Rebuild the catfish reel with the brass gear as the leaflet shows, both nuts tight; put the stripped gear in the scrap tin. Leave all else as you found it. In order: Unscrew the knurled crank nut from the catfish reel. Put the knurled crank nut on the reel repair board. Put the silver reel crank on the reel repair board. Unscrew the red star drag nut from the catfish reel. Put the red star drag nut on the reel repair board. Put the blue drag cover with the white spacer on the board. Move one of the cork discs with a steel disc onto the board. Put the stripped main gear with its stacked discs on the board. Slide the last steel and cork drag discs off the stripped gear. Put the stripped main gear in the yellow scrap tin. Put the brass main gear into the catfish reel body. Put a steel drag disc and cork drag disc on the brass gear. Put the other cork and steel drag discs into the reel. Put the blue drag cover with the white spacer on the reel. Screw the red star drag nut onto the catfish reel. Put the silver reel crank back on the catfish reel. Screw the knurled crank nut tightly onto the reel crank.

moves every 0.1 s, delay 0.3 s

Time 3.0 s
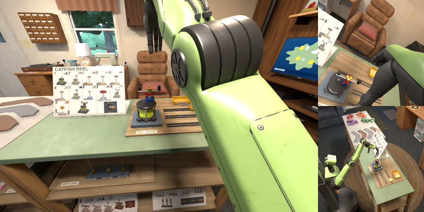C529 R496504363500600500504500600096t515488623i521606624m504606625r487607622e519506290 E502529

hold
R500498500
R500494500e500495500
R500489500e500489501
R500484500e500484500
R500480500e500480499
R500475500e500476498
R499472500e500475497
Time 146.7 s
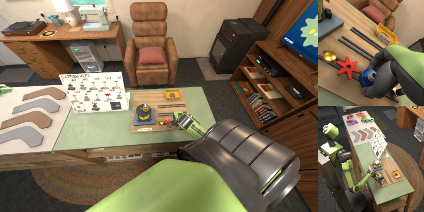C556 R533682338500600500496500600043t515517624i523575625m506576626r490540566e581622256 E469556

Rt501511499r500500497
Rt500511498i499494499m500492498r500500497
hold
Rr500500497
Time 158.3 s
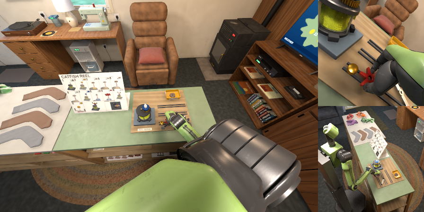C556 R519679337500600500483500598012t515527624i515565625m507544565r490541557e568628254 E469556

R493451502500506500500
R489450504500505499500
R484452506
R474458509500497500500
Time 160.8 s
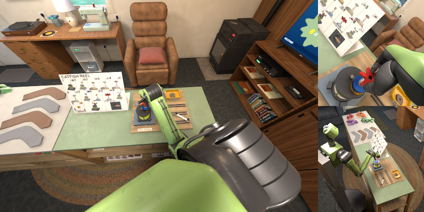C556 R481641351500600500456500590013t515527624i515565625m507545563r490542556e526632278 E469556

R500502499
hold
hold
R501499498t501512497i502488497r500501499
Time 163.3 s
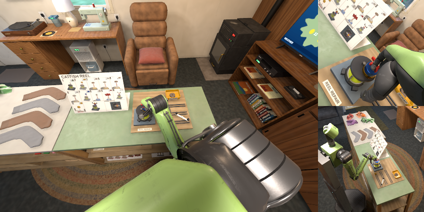C556 R484644338500600500450500587038t515509624i515583625m507543574r490540566e530635265 E469556

R498500515500503500500i500504500
R503500516500504500500i499505500
R507500513500506500500i499505500
R511500510500506500500
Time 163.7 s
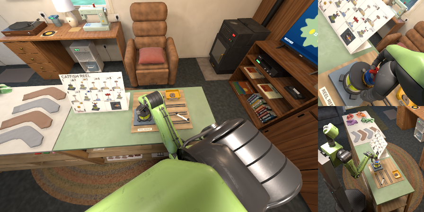C556 R480644343500600500450500586038t515510624i516581626m507543574r490540566e526634269 E469556

R514501505500506500500i498504500
R516501500500506500500
R516500495500505500500i498500499
R513500491500503500500i499498499
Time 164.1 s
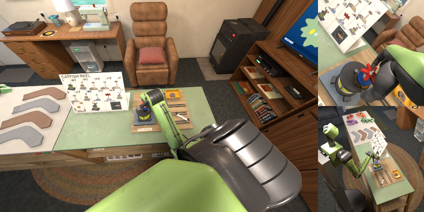C556 R483644348500600500457500590040t515510624i516586626m507543574r490540566e529633274 E469556

R510500487i499496499
R506500485500499500500i500495500
R501500484500497500500i500494500
R496500484500495500500i500494501
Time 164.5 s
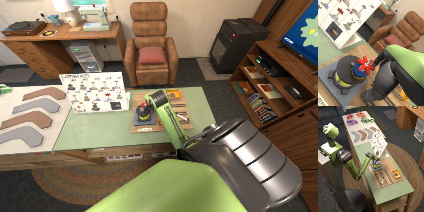C556 R489644345500600500462500593042t515509624i515590625m507543574r490540566e534634272 E469556

R492500487500494500500i501494501
R488500491500494500500i502495501
R485500497500494500500
R484500501500494500500i502498500
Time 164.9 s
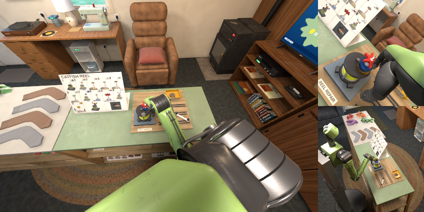C556 R489644339500600500457500590040t515509624i513586625m507543574r490540566e535635266 E469556

R485500506500496500500i501500500
R487500511500497500500i501502500
R491500514500500500500i501504500
R495501515500502500500i500505500
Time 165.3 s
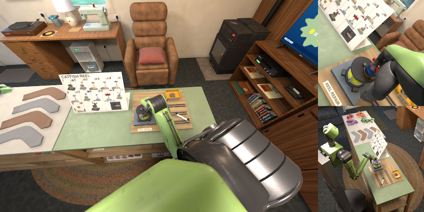C556 R483644338500600500450500586037t515510624i515580625m507543574r490540566e530635265 E469556

R500500515500503500500i499507500
R505500515500505500500i499508500
R510500512500506500500
R512500508500506500500i498505499
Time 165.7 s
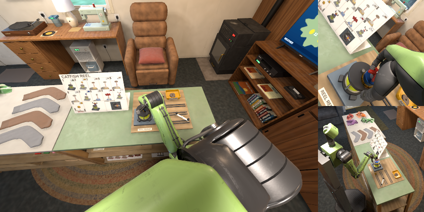C556 R480644344500600500450500587037t515510624i517580626m507543574r490540566e526634270 E469556

R509500504500504500500
Ri498501500
Ri499499500
Ri499498500
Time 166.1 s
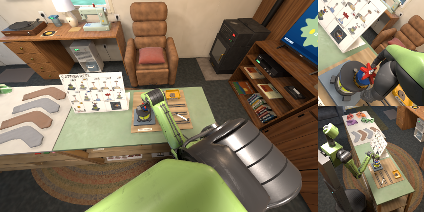C556 R484644348500600500457500590041t515510624i516588625m507543574r490540566e529633274 E469556

Ri499497500
Ri499497500
Ri500496500
hold
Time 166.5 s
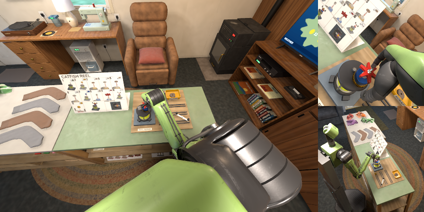C556 R484644348500600500458500591041t515509624i515588625m507543574r490540566e530633274 E469556

Ri500496501
Ri500495501
R505500499500502500500
R511500497500504500500
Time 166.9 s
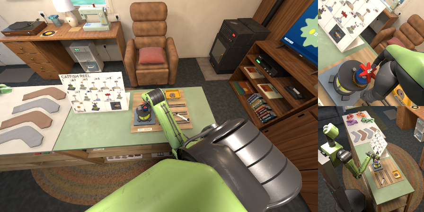C556 R484644348500600500458500591041t515509624i515587625m507543574r490540566e530633274 E469556

R514501493500504500500i500495500
R513501489
R509500486
R504500484500499500500i501496499
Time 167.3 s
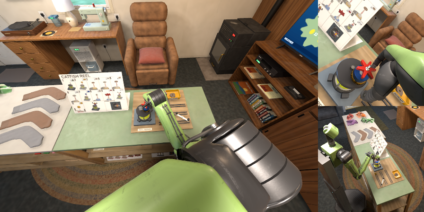C556 R487644347500600500461500592040t515509624i515586626m507543574r490540566e532633274 E469556

R499500484500497500500
R495500485500495500500
R491499489500494500500i501498500
R487500493500494500500
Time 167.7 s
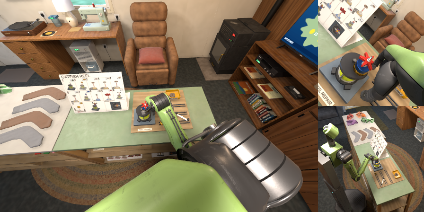C556 R490645341500600500461500592039t515510624i514584625m507543574r490540566e536634269 E469556

R485500498500494500500i501500501
R484500502500494500500
R486500507500496500500i501502501
R488501511i501503500
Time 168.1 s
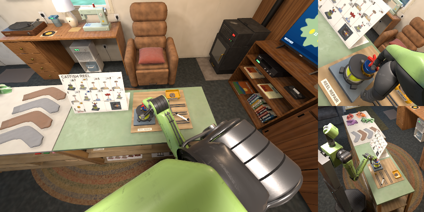C556 R486645337500600500453500588037t515510624i515581625m507543574r490540566e533635265 E469556

R491501513i500505500
R495500515500502500500i500506500
R501500516500504500500i499507500
R506500515500505500500i499506500
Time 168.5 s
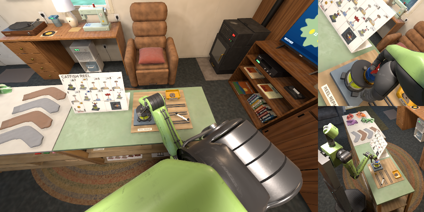C556 R481645341500600500449500586037t515510624i516580626m507543574r490540566e527634267 E469556

R510500511500506500500i499505499
R513500507500506500500
R515500501500506500500
R516500497500505500500i498500500
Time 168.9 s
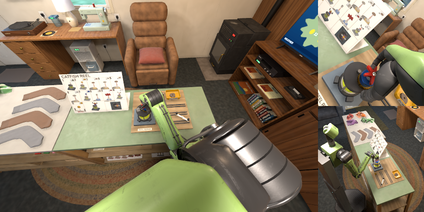C556 R482645347500600500454500589040t515510624i516585626m507543574r490540566e527633273 E469556

R514500492500503500500i498498500
R512500488500502500500
R508500485500500500500i499495500
R503500484500498500500i500494501
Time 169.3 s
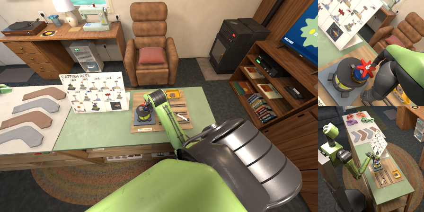C556 R487645347500600500461500592042t515509624i515590625m507543574r490540566e533633273 E469556

R498500485500496500500i501493501
R493500486500494500500i501493501
R489501490500493500500i502494500
R486500494500493500500
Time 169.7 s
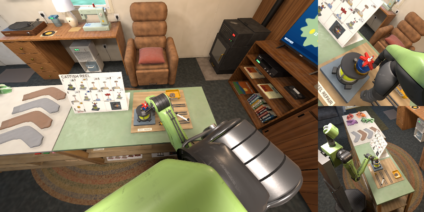C556 R490645341500600500460500592041t515509624i513588625m507543574r490540566e536634268 E469556

R485500499500494500500
R485500504500496500500i501501500
R486500509499497500500
R488500513i501504500
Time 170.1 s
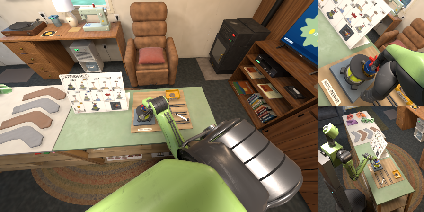C556 R485645337500600500452500587037t515510624i515581625m507543574r490540566e532635264 E469556

R493501515500501500500i501505500
R498501516500503500500i500506500
R503500515500504500500i499507500
R508500513501506500500
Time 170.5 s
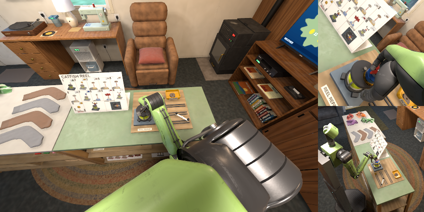C556 R480645342500600499449500586037t515510624i516580625m507543574r490540566e527634268 E469556

R512500509501506500500i499505500
R514500505500506500500
R513500501500505500500i498501500
R510500499500504500500
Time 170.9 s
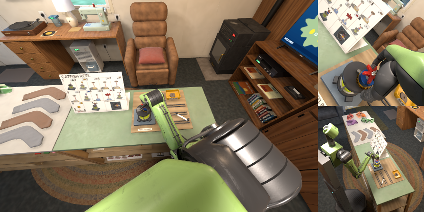C556 R482645347500600500455500589040t515510624i516586625m507543574r490540566e528633273 E469556

R508500497i498497500
R508500496500502500500i498496500
R508500495i498494500
R507500494i498493500
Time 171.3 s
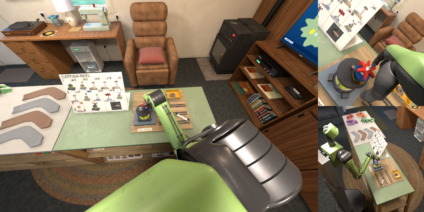C556 R486645348500600500461500592042t515509624i516590625m507543574r490540566e532633273 E469556

R506500495i499491500
Ri499490500
Ri499488500
Ri500487500
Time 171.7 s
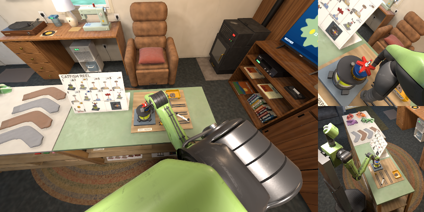C556 R489645346500600500462500593043t515509624i514591625m507543574r490540566e535634271 E469556

Ri500486500
Ri500485500
R503500496i500484500
R504500494
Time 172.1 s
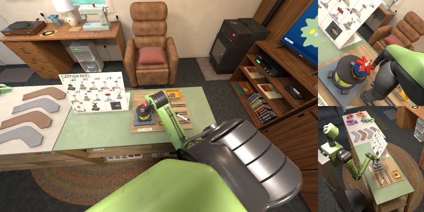C556 R489645345500600500462500593042t515509624i514590625m507543574r490540566e535634271 E469556

R505500493i501484500
R504500494i501483500
Ri501482500
Ri501481499
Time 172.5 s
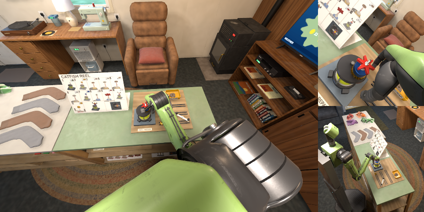C556 R489645345500600500462499593042t515509624i514589625m507543574r490540566e536634270 E469556

Ri501480499
R502500496i501479499
R501500498i502479499
R501498499i502479499
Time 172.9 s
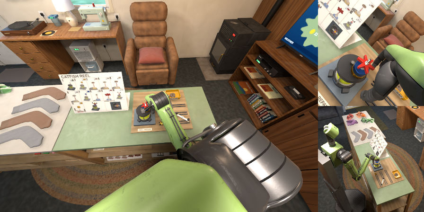C556 R490645344500600501462499593042t515509624i514589625m507543574r490540566e536634270 E469556

R501493498i502479498
R502488497499501500500
R502483496
R503482496500501500500t500507500i500502500
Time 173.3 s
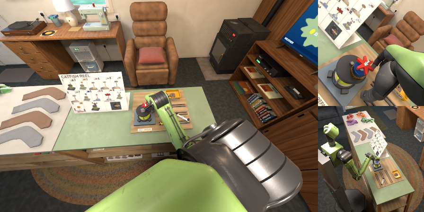C556 R489645345500600500462500593040t515509624i515585626m507543574r490540566e536634271 E469556

R505483500500503500500t500512501i499514502
R514488502500507500500t500512500i499515501
R527493503500513500500t501511500
R535497502500517500500t501500500i500494500
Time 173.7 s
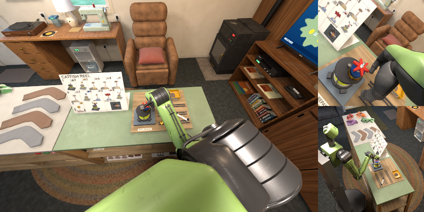C556 R490638345500600500464500593030t515513624i516573624m507543574r490540566e534633275 E469556

R537498502500518500500t501503499i501486499m500500498r500501499
R535499503500518500500t500503500i500494500m499500500r500500501
R533500503499518499500t500503500i500492500m500500501r500500501
R532501503499518499500t499502501i499497501r500500501
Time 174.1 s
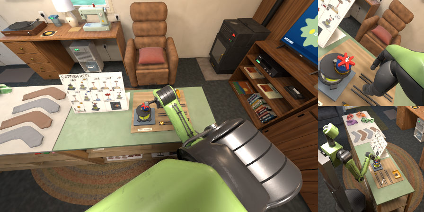C556 R502635346499600500484500599024t515523624i515579625m507543574r490540566e544632278 E469556

R532502503500518500500t500502500
R532504502500519500500t499500500i500498500
R531505502500519500500t500507498i501492498m500500499r500500499
R529507503500518499500t500501500i500497500m499500500
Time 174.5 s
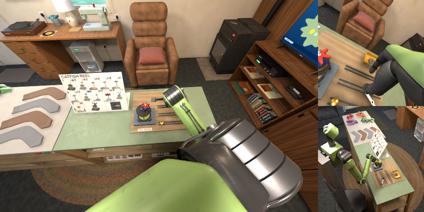C556 R516635346500600500512500599016t515526625i515570626m507543574r490540566e558628280 E469556

R528510502500518499500t500505499i500495499m500500499
R528515502500518500500t501509498i501491498m500500497r500500497
R530522502500518500500t500498500i500501500m500500501r500500501
R529530502500514499500t500495501
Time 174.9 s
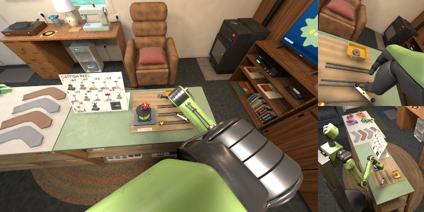C556 R529638347500600500539500592010t515529624i515566625m506543574r490540566e570623282 E469556

R525540502500505499500
R519545502500495500500
R512544501500487500500
R506539500500484500500
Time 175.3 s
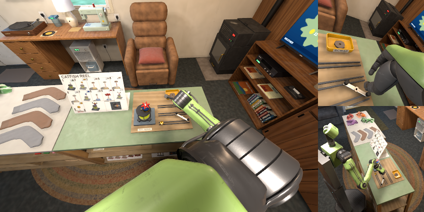C556 R542650348500600500559500581010t515529624i516565625m506543574r490540566e579619279 E469556

R502533500501483500500
R500524500501487500500
R500511499501494500500
hold
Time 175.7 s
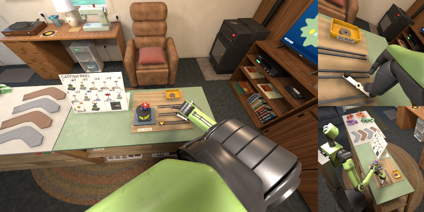C556 R547668348500600499543501590012t515527624i515566625m506543575r490540566e585617271 E469556

hold
R499510500499500501500
R499521501499500503500
R499523501499501503500
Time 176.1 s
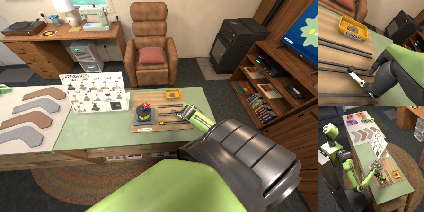C556 R547673348500600500535500594012t515527624i515566625m506543575r490540566e586617268 E469556

R500520500499501503500t500504500i500497500
R500512500t500505500
R500504500t500505500i500496500
Rt500504500i500496500
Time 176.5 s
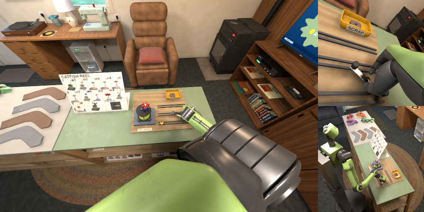C556 R546681348496600498536503593012t515527624i515566625m506543575r490540566e584619266 E469556

R500500500t500504500i500496500
Rt500501500i500499500
Rt500504498i500496498m500500498r500500499
Rt501509497i501492497m500500497r500500497
Rt501511497i502490497m500500497
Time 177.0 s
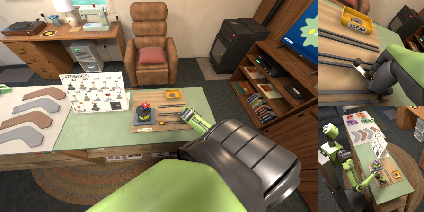C556 R546683348495600498536504593005t515533625i515562626m506543575r490540566e582620266 E469556

Rm500500497r500500497
Rm500500497r500500497
Rm500500497r500500497
R500498500i501490497m500500497r500500497
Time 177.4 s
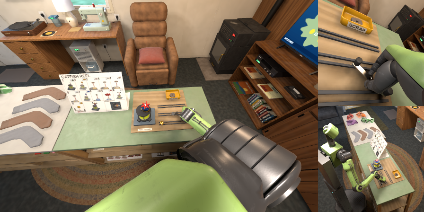C556 R546683348495600498536504593003t515534624i516561625m506543572r490540564e582620266 E469556

R500495500500502500500
R500487500500506500500m500500497r500501497
R499478500500509500500
R498470500500513500500m500500497r500501498
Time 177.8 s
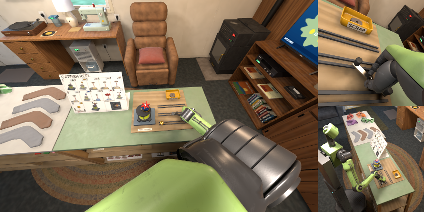C556 R547682348495600498536503593003t515534624i516561625m506543568r490540560e583620266 E469556

R497464500500517500500
R494459501499518500500m500501498r499501498
R490455501499516499500
R483452500
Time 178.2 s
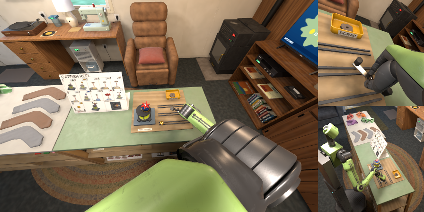C556 R546672348495600499551503586003t515534624i516561625m506544565r490542557e583619268 E469556

R476453500500499500500
R472461501500490500500
R470471501499484500500
R471480501499482500500
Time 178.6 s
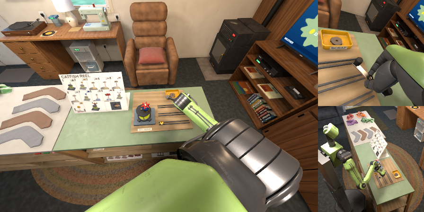C556 R540652348495600500565503576004t515534624i516561625m507545564r489542556e579620277 E469556

R470485501500481500500
R470489500500481500500
R470491500500481500500
R469493501500481500500
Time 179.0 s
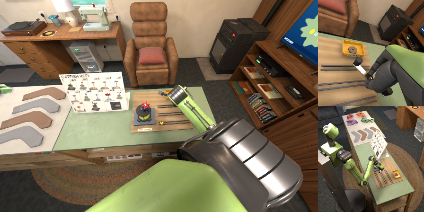C556 R528640349495600498546504589004t515534624i516561625m507545564r489542556e569623282 E469556

R467494501500481501500
R466496500500482501500
R466497500500482500500
R464498500500481500500
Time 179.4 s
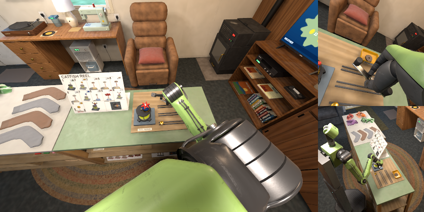C556 R515636350496600497519504598004t515534624i516561625m507545564r489542556e558627283 E469556

R462500501500481501500
R461501501500482501500
R460501500500482501500
R463501500500484500500
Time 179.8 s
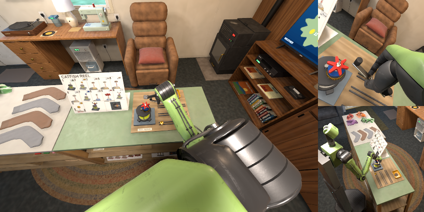C556 R500635350497600496490504599004t515534624i516561625m507545564r489542556e544630283 E469556

R469502500501487500500
R482501500501492501500
R494500499
hold
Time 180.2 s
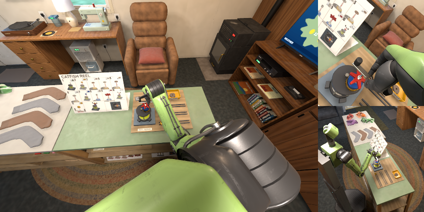C556 R484636351498600495465504594004t515534624i516561625m507545564r489542556e528631283 E469556

hold
R500502499
R500504499
R500507499
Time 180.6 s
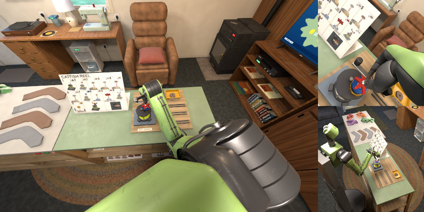C556 R480636351498600496461503592004t515534624i516561625m507545564r489542556e524631282 E469556

R501509500
R501509500
R500509500
hold
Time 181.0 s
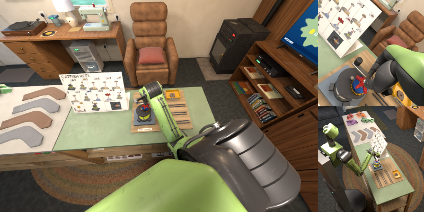C556 R481639351498600496461503592004t515534624i516561625m507545564r489542556e525631281 E469556

hold
hold
R500501500t501505499i501495499
Rt501500500i500499500
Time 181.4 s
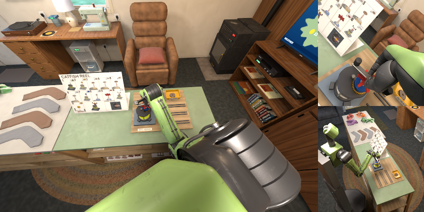C556 R481642351498600496461503592004t515534624i516561625m507545564r489542556e526632279 E469556

Rt500498500i500501500
Rt500497500i500503500
Rt500497500i500504500
Ri500503500
